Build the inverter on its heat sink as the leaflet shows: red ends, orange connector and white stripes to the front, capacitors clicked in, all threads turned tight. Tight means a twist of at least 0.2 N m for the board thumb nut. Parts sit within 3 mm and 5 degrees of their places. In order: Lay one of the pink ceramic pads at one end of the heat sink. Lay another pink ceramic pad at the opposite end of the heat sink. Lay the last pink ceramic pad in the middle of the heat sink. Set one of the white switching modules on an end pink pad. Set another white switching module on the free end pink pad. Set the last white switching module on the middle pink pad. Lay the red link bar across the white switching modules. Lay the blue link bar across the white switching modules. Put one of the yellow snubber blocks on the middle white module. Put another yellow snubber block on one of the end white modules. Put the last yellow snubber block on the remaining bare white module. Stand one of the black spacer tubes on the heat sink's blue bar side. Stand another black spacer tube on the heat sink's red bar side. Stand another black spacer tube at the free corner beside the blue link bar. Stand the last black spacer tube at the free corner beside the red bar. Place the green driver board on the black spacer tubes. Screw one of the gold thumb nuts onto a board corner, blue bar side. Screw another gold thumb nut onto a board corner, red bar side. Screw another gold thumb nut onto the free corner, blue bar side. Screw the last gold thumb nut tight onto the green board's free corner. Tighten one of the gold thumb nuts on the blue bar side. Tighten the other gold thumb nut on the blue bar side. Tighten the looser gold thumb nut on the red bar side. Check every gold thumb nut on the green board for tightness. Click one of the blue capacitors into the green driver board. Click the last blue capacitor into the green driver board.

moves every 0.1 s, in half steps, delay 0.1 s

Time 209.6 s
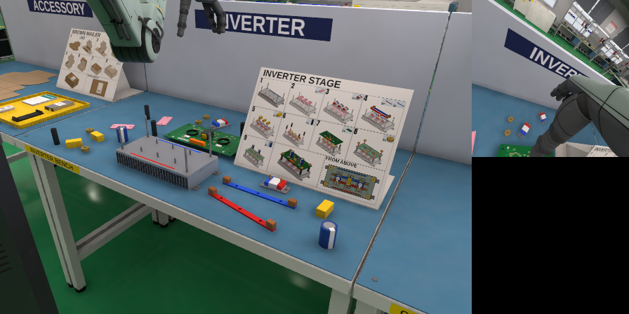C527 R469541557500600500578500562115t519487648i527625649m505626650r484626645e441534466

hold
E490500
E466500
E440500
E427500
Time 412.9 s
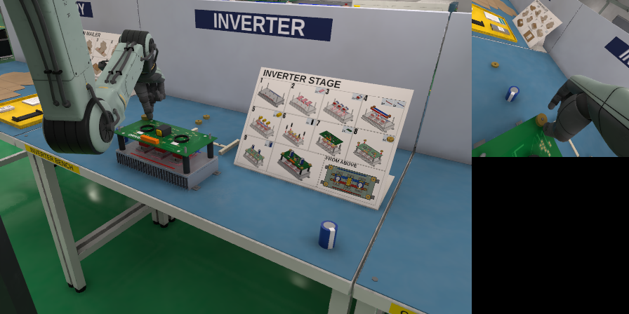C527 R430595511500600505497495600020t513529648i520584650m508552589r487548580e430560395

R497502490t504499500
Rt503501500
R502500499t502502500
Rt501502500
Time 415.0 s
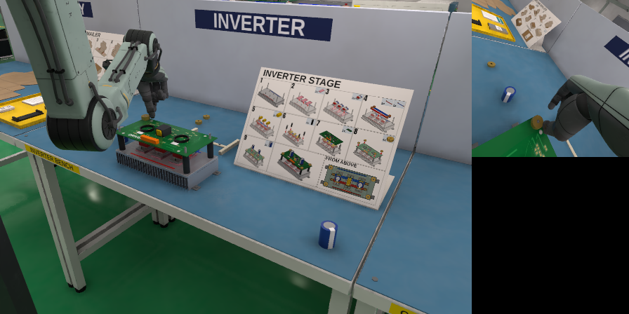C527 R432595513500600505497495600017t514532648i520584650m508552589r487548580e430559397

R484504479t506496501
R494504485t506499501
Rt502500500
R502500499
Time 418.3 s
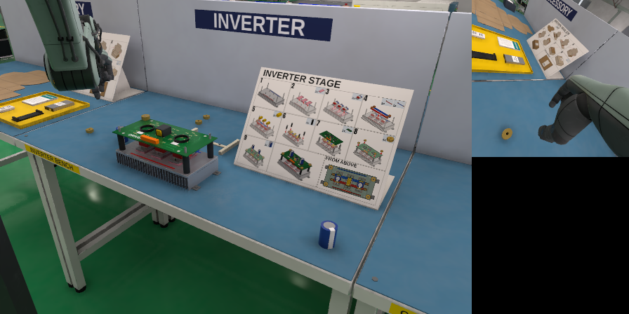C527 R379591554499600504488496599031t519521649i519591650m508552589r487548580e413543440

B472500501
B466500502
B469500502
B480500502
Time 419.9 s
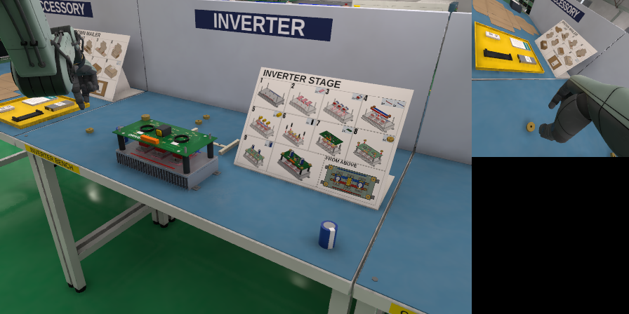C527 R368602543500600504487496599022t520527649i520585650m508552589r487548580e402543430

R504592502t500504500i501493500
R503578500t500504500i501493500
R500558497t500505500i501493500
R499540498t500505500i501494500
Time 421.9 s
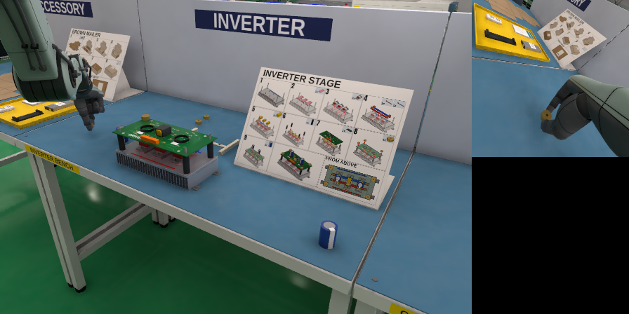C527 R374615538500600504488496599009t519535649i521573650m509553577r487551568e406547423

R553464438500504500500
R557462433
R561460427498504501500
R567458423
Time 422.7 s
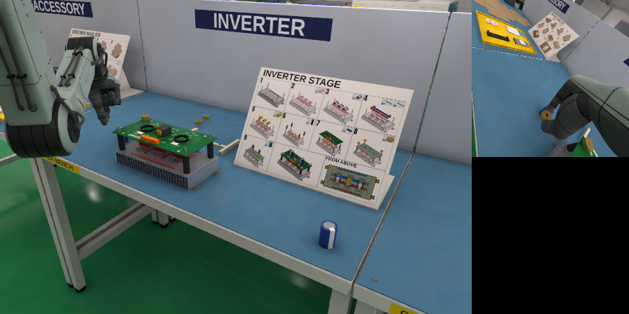C527 R402596504499600505494495600010t519535649i521573650m509554575r487552567e418559387

R565462424
R555472437497502500500
R543482451499504498500
R527492470
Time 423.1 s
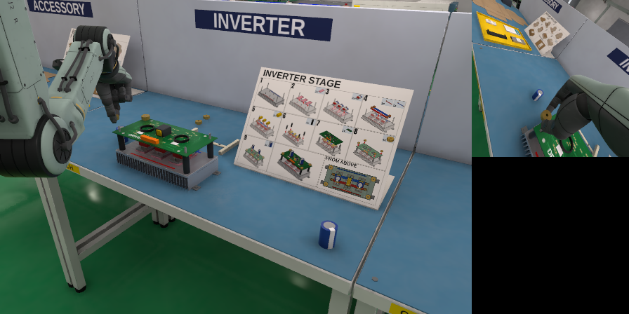C527 R414589489499600505496495600010t519535649i521573650m509554575r487552567e419560375

hold
R502502499497500500500t503512497
hold
hold
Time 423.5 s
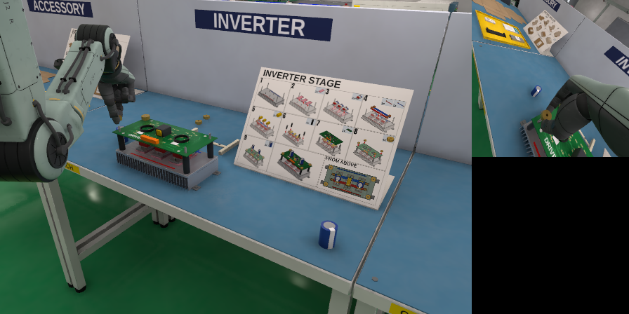C527 R416589488499600504497496600010t520535649i521573650m509554575r487552567e419560374

R500500500498500501500
R502500499498500504500
R503502500
R503506500
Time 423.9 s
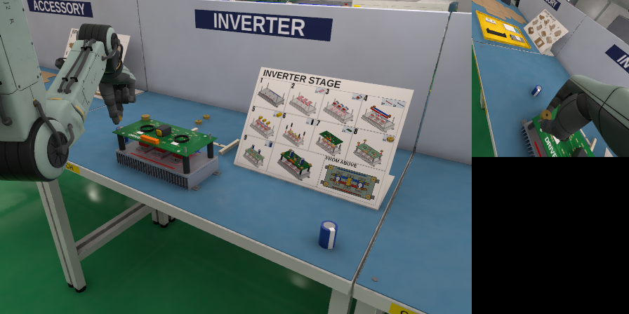C527 R416589488498600503497497600010t520535649i521573650m509554575r487552567e419560374

R500510500
R500510500
R500510500
R500510500
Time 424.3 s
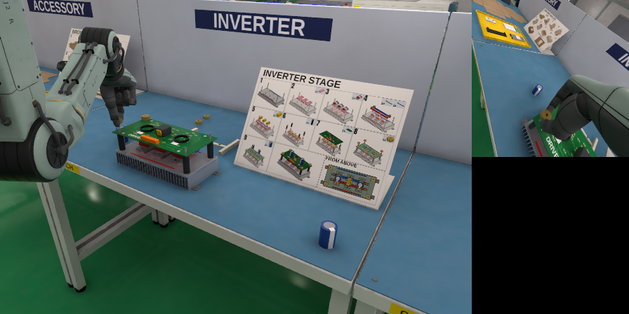C527 R416591488498600503497497600010t520535649i521573650m509554575r487552567e419560374

R500510500
R500510500t501511497
R502510499
R500510497
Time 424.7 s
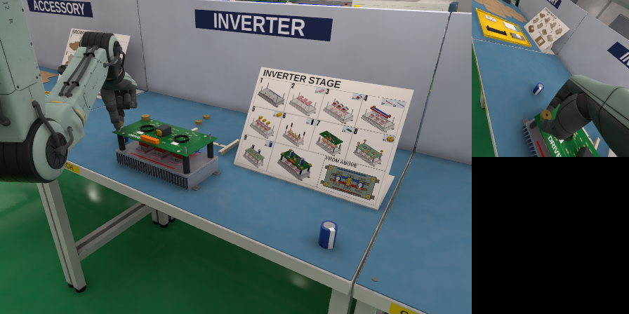C527 R416594488498600503497497600010t520535648i521573650m509554575r487552567e419560373

R499510498
R500510500
R500506500
R500502500
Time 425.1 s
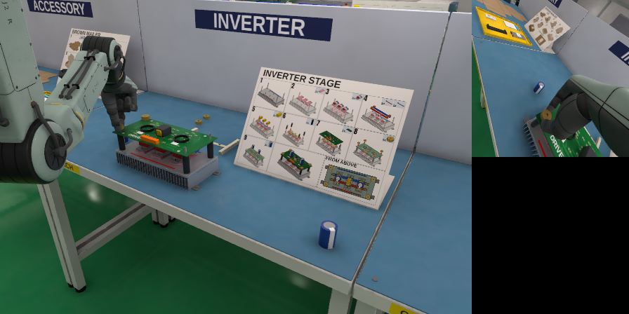C527 R416595488498600504497496600010t520535648i521573650m509554575r487552567e419560372

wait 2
R499502498500500497500t500508499i501492498
R499500498501500494500t500502500i500498500
R499502498t500499500i500501500
hold
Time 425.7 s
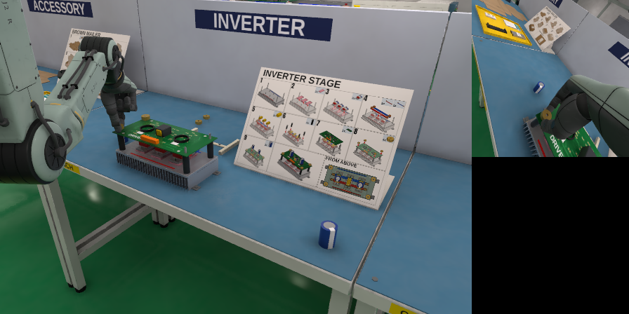C527 R416595488500600504497496600011t520534649i521575651m509554575r487552567e419560372

Rt500499500
Rt500499500i500500499
R500502500t500496500i499503500
R500500503t500493500i499509500m500500502r500498504
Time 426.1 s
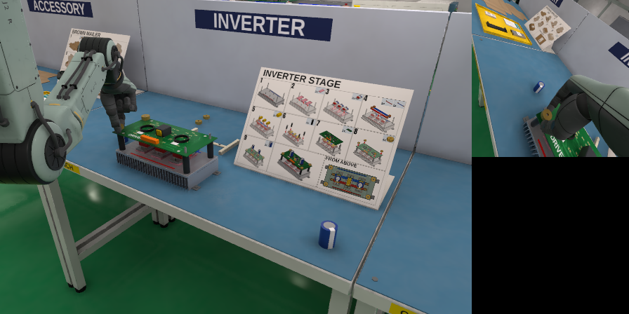C527 R416596488500600504497496600014t520532649i521577650m509554575r487552567e419560372

R497498510t500495500m500499509r500498506
R493498518t500498500m499500508r500499506
R480500520t500501500i500501500m499500507r500499507
R470500523m500499506r500499506
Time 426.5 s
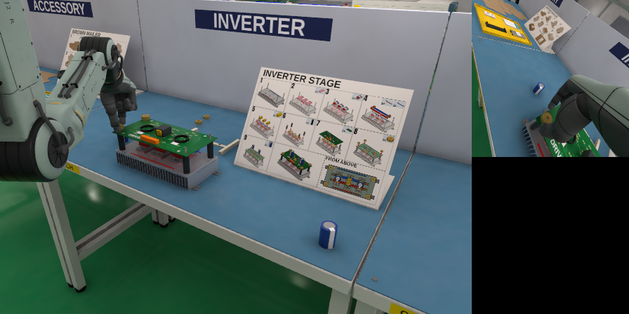C527 R414596490500600504497496600025t519524649i520585650m508553584r487550575e419560375

R478498531r500499505
R494498539t501508499m500500503
R514498539t499510499
R532498529t496510499
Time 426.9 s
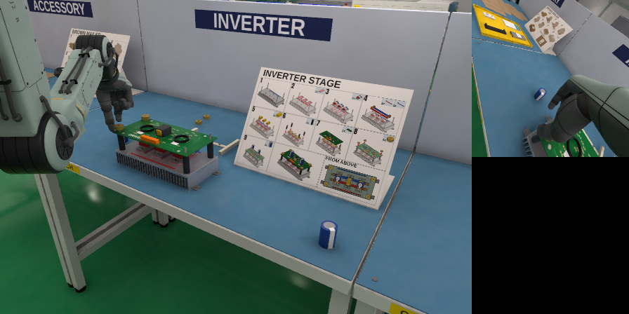C527 R411596497500600503497497600022t525527649i520585650m508552589r487549580e419560382

R543500508t493507499m500500501
R541502485t493501499
R525500466t494497500
R507500460t497495501
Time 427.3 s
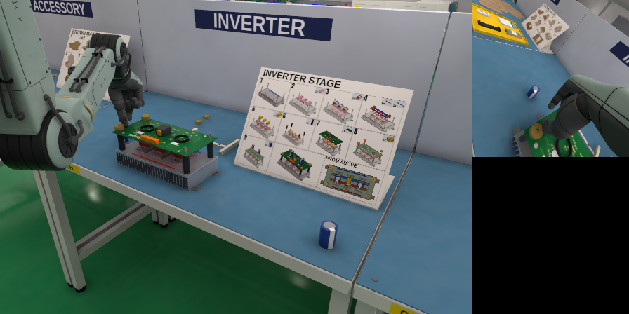C527 R419596496500600504497496600014t517536647i520585650m508552589r487549580e419560380

R486502465t500493501
R470502477t502494501
R462500496t505495501
R461498514
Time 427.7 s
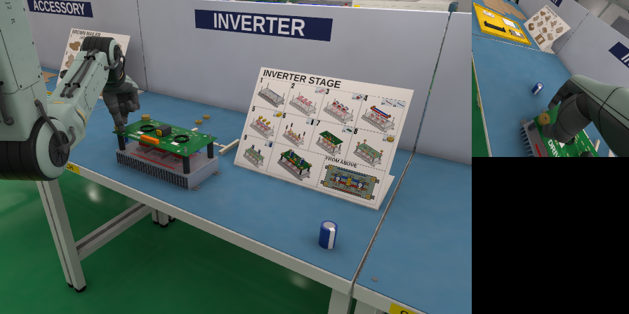C527 R415596490500600504497496600025t514525649i520584650m508552589r487549580e419560375

R471498532t507503500
R491500542t506507499
R516500541t503509499
R534498529t499509499
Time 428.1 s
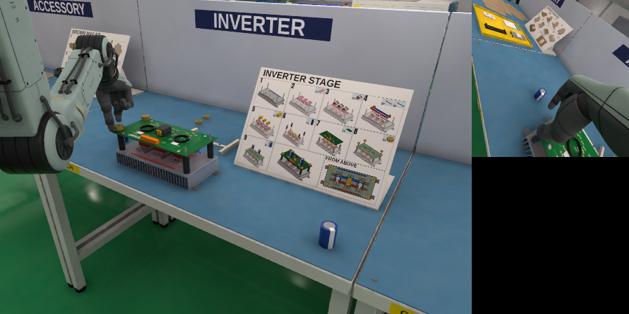C527 R412596497500600503497497600024t526525649i520584650m508552590r487549580e419560381

R542498506t495507499
R539500486t491502500
R526502468t491497500
R509502458t493493501
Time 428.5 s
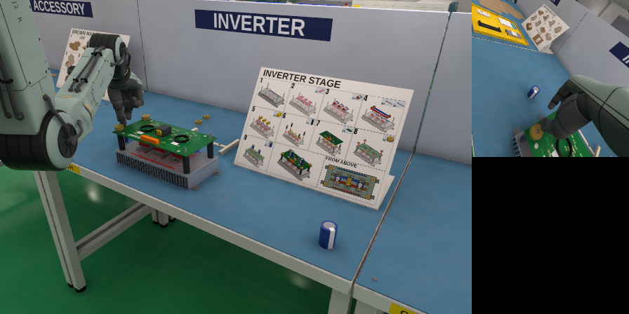C527 R419595496500600504497496600011t520538647i520584650m508552590r487549580e419560380

R485502464t496490502
R469502476t499490502
R461502494t503492501
R461500514t506497501
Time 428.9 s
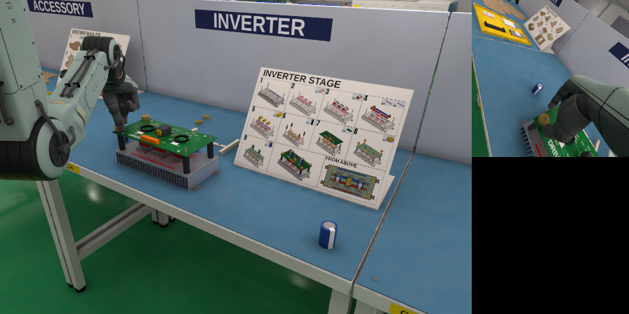C527 R414596490500600504497496600025t513524649i520584650m508552590r487549580e419560375

R474498532t507501500
R494498542t505505500
R516500538t503509499
R533500528t499511499
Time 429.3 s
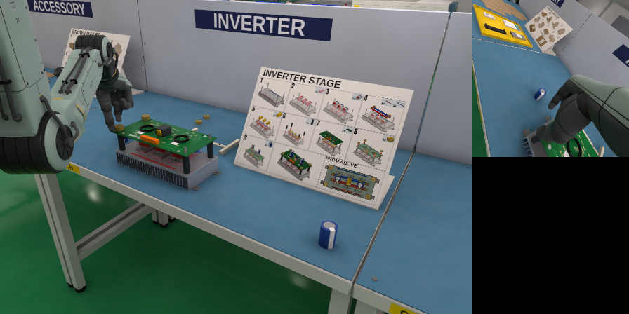C527 R411596497500600503497497600027t526522650i520584650m508552590r487549580e419560381

R542498509t494510499
R543500488t489505499
R529502469t489498500
R510502460t492494501
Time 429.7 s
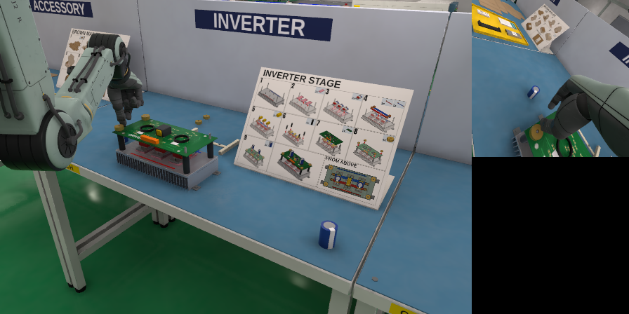C527 R419596496500600504497496600012t519538647i520584650m508552590r487549580e419560380

R485502464t496491501
R469502476t499491501
R462500496t502494501
R464500515t506498501
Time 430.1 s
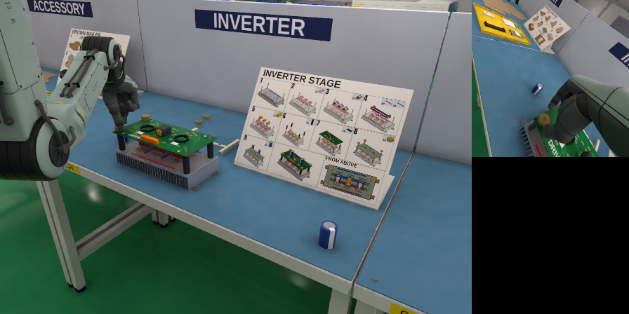C527 R414596491500600504497496600024t512525648i520584650m508552590r487549580e419560375

R474500532t508502501
R491500542t508507500
R513498540t504511499
R533498530t499512498
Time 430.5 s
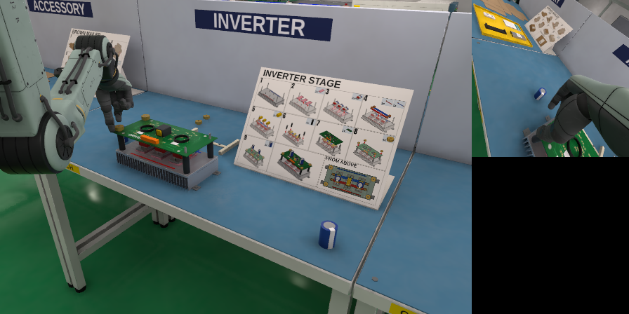C527 R411596497500600503497497600026t526523650i520584650m508552590r487549580e419560381

R544498509t495510498
R542500486t491504499
R526500468t492499500
R507502460t494495501
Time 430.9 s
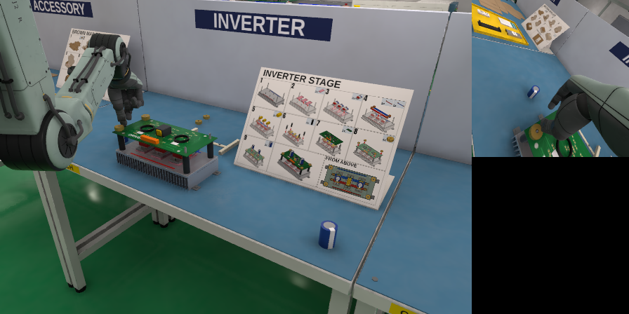C527 R419595496500600504497496600012t519537647i520584650m508552590r487549580e419560380

R486502465t497492502
R474502472t500491502
R476504475t504491502
R489504478t507495501
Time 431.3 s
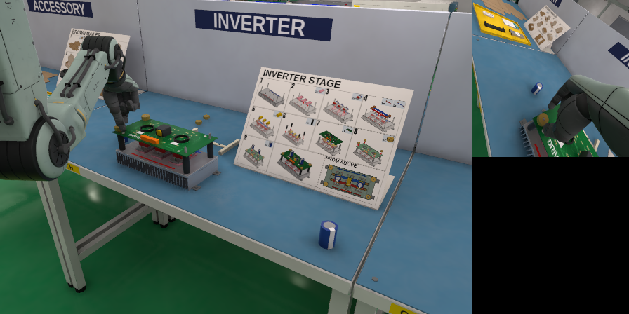C527 R416596489500600504497496600021t515528649i520584650m508552590r487549580e419560373

R497502490t505499501
R500500497t502501500
Rt501502500
hold
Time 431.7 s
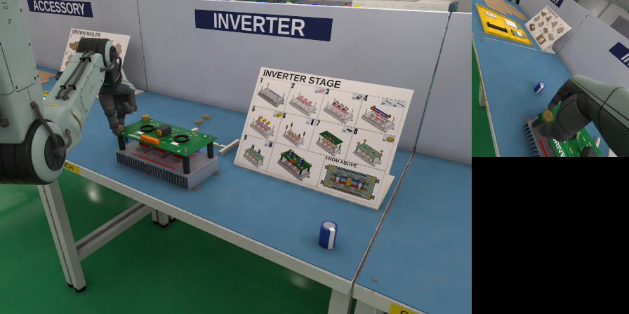C527 R415596488500600504497496600022t519527649i520584650m508552590r487549580e419560372

R501500502
R500498510
R496496518
R484498522
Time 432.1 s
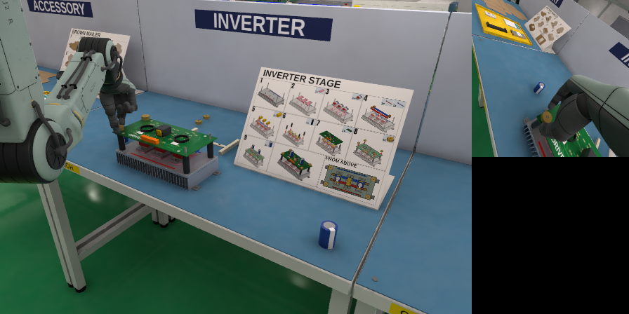C527 R415596490500600504497496600022t519527649i520584650m508552590r487549580e419560374

R474500522
R478500531t502505499
R493500540t501509499
R514500539t499511498
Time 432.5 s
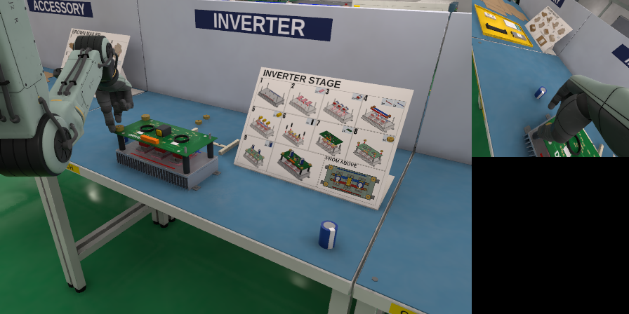C527 R411596495500600503497497600026t523523650i520584650m508552590r487549580e419560380

R533500528t496510498
R544500505t494506499
R540500483t494501500
R522498469t498497501
